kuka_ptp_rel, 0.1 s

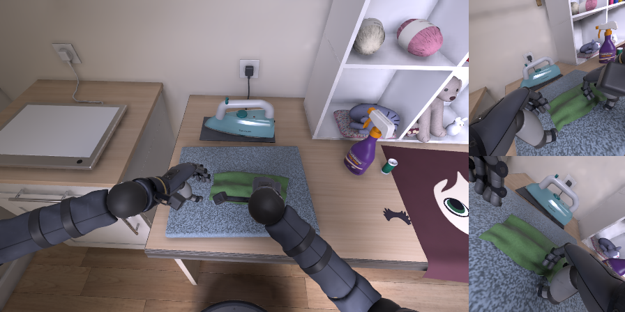R joints 11 12 -43 116 -15 -93 49, 450 -72 778, 3 -4 -100, 99 -14 4, 37, tips 15 20 124, 23 73 125, 6 73 125, -10 40 66, -22 39 59. L joints 37 55 -68 125 18 -41 71, 458 89 840, 11 -42 -90, -93 26 -24, 40, tips 15 -19 124, 21 -74 125, 4 -74 125, -13 -75 121, -27 -77 109. Torso joints 671. Base. Head 0 50. Camera 127 0 1378, 64 0 -77, 0 -100 0

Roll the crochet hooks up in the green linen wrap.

R: PTP_REL {A1 0.03, A2 -0.03, A3 0.02, A4 -0.06, A5 0.01, A6 0.03, A7 -0.02}
R: GRIP(33.1)
R: SET_thumb({thumb_x 0.7, thumb_y 3.8, thumb_z -0.3})
R: SET_index({index_x -0.3, index_y -2.0, index_z -0.1})
R: SET_middle({middle_x 0.0, middle_y -2.2, middle_z 0.1})
L: GRIP(40.5)
